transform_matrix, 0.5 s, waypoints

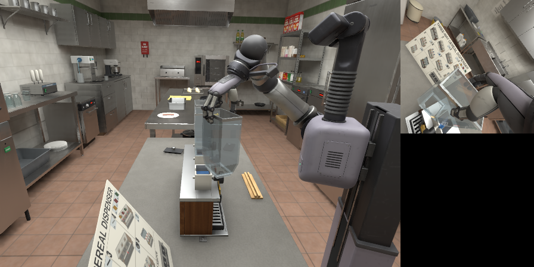R 367 234 407, 0 0 -100, 71 70 0, 52, tips 13 8 105, 20 72 106, 6 72 105, -8 36 47. Base. Camera 232 799 563, 31 -89 -33, -94 -33 2
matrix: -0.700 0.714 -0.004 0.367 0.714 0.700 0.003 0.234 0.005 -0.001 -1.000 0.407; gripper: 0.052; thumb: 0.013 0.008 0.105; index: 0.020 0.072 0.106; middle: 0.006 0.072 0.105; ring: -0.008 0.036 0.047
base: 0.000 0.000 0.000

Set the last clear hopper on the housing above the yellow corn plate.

matrix: -0.374 0.928 0.000 0.432 0.928 0.374 0.005 0.170 0.005 0.002 -1.000 0.407; gripper: 0.037; thumb: 0.015 0.044 0.095; index: 0.019 0.053 0.103; middle: 0.005 0.053 0.101; ring: -0.008 0.035 0.048
